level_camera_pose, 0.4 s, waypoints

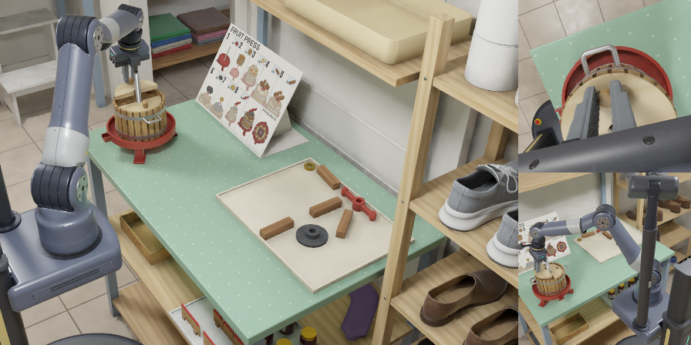R -381 1031 1901, -11 97 20, 84 -1 54, 15. Base. Camera 2093, 1 59 81, 100 -2 0
R405758725489597520584499554015 B500500500

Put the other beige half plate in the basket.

R405758725489598519584499553000
